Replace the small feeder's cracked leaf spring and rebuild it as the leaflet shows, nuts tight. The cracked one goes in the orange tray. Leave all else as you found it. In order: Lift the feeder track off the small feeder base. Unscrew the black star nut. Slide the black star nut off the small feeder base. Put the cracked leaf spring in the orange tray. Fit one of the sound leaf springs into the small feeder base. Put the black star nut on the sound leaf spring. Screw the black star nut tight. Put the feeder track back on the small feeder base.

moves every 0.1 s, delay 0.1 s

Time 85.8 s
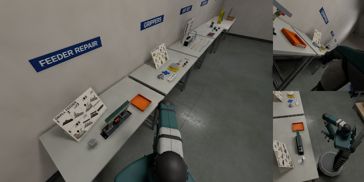C545 R535732343506588547520453586096t515488623i521606624m504606625e542636355 E478544

hold
B504500497
B514500489
B527499478
B540499468
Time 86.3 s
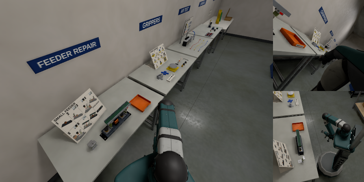C545 R535732344506588547520453586096t515488623i521606624m504606625e541636355 E478544

B551498461
B559498454
R501500501 B564497450
B565497449
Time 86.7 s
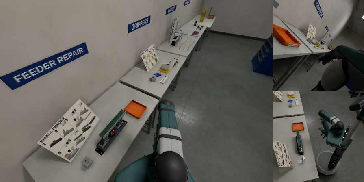C545 R535732344506588547520453586096t515488623i521606624m504606625e541636352 E478544

B562497451
B557498456
B548498463
B537499471
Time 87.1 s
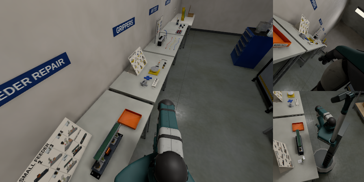C545 R535732343506588547520453586096t515488623i521606624m504606625e542636352 E478544

B524499481
R500499498 B511500493
hold
hold
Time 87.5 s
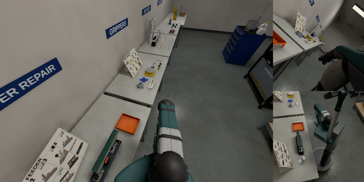C545 R535732343506588547520453586096t515488623i521606624m504606625e542636354 E478544

hold
hold
E502501
E518509
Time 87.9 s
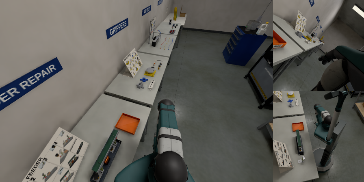C545 R535732343506588547520453586096t515488623i521606624m504606625e542636354 E478544

E548524
E582541
E609555
E620560
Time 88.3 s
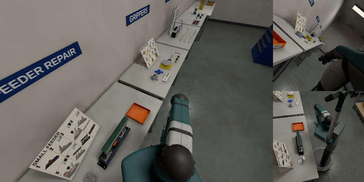C551 R558730334516588545538453580096t515488623i521606624m504606625e567634344 E490550

E612556
E586543
hold
hold
